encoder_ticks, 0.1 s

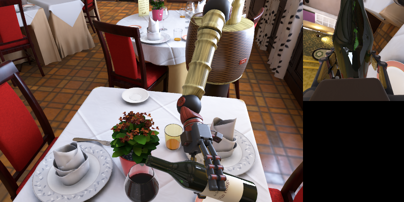R joints 58 82 12 34 -52 -34 109, 688 -814 181, 83 -50 -26, -39 -18 -91, 69. Torso joints 336. Camera 894 -1134 712, -67 47 -58, 58 82 -1
2706,2978,2189,2433,1451,1666,3293,69,336

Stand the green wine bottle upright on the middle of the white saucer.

2706,2956,2206,2448,1467,1665,3277,59,336
